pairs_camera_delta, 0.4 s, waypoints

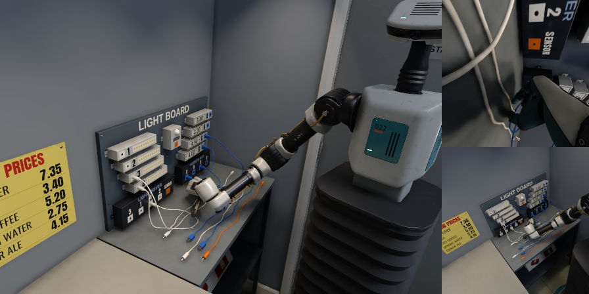R -88 213 1296, 32 37 87, -86 -28 43, 7, tips 13 31 124, 15 62 125, 6 44 75, -10 40 66, -21 39 59. Base. Camera 701, 6 -92 -38

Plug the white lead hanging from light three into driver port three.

position x=+0 y=+1 z=+0 rotation rx=-0.2 ry=+0.1 rz=+0.5 grip=-7 thumb thumb_x=+2 thumb_y=+8 thumb_z=+0 index index_x=+1 index_y=-7 index_z=+0 middle middle_x=+0 middle_y=+0 middle_z=+0 ring ring_x=+0 ring_y=+0 ring_z=+0 little little_x=+0 little_y=+0 little_z=-1 | base forward=+0 left=+0 turn_left=+0.0
